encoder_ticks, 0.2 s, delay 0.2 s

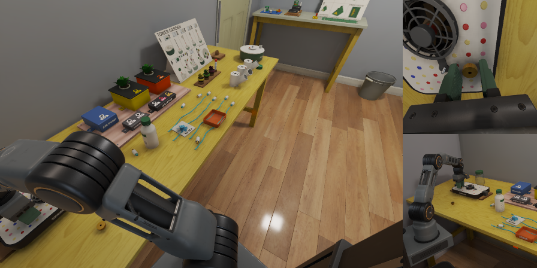R joints -32 35 79 0 66 -76, 511 283 63, 1 0 -100, -95 -31 -1, 31. Torso joints 288. Base. Camera -4 106 588, 49 -53 -69, -73 -68 0
1682,2447,2947,2045,2795,1189,31,288,0,0,2048

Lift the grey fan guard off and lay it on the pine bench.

1698,2441,2907,2044,2842,1464,31,288,0,0,2048
